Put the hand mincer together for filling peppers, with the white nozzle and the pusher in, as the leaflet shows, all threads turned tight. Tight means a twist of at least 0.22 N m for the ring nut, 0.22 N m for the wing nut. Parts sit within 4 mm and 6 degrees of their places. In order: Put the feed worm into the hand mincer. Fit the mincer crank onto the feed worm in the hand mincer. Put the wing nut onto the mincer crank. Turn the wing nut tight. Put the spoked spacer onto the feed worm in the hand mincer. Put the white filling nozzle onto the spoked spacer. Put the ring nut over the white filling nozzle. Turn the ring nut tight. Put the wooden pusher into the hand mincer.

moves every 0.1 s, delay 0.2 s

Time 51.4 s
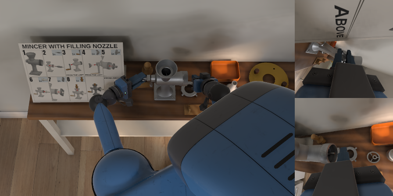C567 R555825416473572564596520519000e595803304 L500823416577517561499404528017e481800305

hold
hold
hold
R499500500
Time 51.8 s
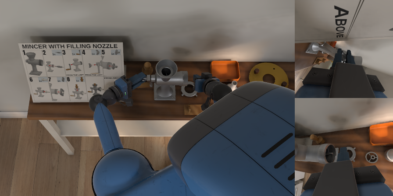C567 R555825416473572564596520519000e595803304 L500823416577517561499404528017e481800305

R498500500
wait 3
R499499500500500500540 L496499499500500500533
R499499500500500500540
R499500500500500500540
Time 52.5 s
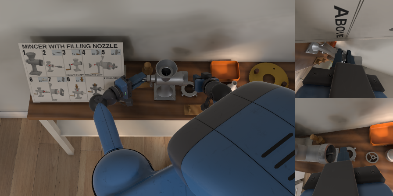C567 R555825416473572564596520519000e595803305 L500823416577517561499404528017e481800305

R500500499500500500540
R500499499500500500531 L498500500
hold
hold
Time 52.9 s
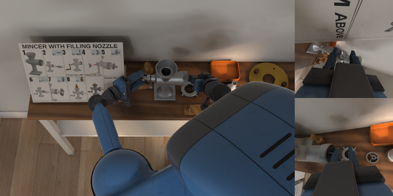C567 R554825416473572564596520519045e595803305 L499823415577517561499404528050e481800305

hold
R501502499501500498500 L500500499495500500500
R504505496503499494500 L500501499485500501500
R506511490505496487500 L501502498474500501500
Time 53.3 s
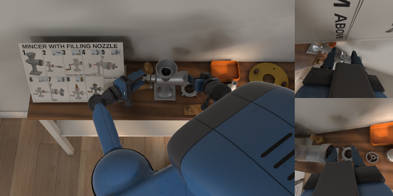C567 R555826416474571565597518519046e595803304 L499823415577521560499406534050e481800306

R507517485508493480500 L501503495466500501500
R501520483511490476500 L501504492465499501500
R489521483513486476500 L501503489470499500500
R478518484513484479500 L500500487480500500500
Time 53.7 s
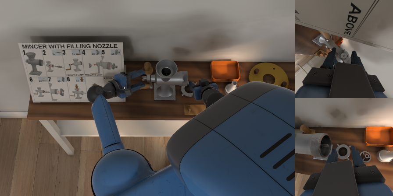C567 R557832410486569571595490529046e599802297 L499824413577545546500428570050e480798311

R471515486513482482500 L500495487491501500500
R467511489513481483500 L500496486
R465508490514481483500 L500502484
R463505492515480483500 L501507485500500500500
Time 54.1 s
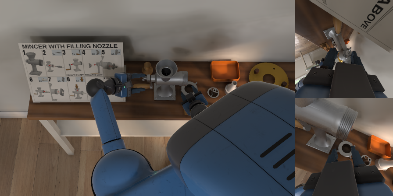C567 R545839404485558580577456547046e604802295 L499823408577552537500442582050e480798310

R462504493517479482500 L501511489
R461502495518479481500 L501516495
R461501497518479480500 L501520503
R462501499518480480500 L501519509
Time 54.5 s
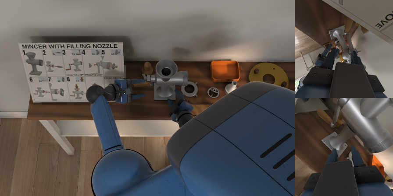C567 R528841401473542587544425550046e603802298 L499827404577552538499442581050e481799306

R463501500518481480500 L502515513
R469501502516484483500 L503511516
R479502503511489488500 L502507521
R489503505505494494500 L502503524
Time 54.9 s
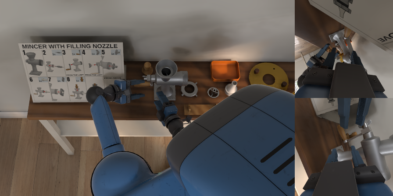C567 R511841399458527587504405532046e598803304 L499830406578550538501439579047e480798310

R495503507501498498500 L503497525
R500503505 L503486516
L502481499
L501479488
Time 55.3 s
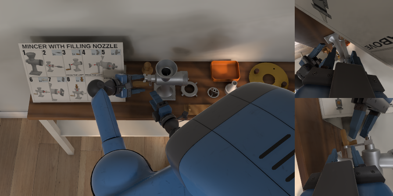C567 R509842402456527586499404530046e596803305 L499829413577552537500442582049e479797315

L501483484
L502491484
L501502484
L500509487
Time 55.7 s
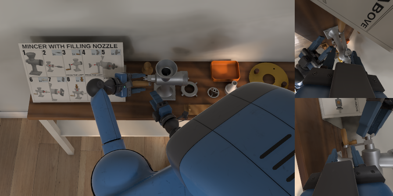C567 R509841400456526586500404529046e597803305 L500823407576552537500442582050e480798310

L500513490
L500516495
L501519502
L502519508
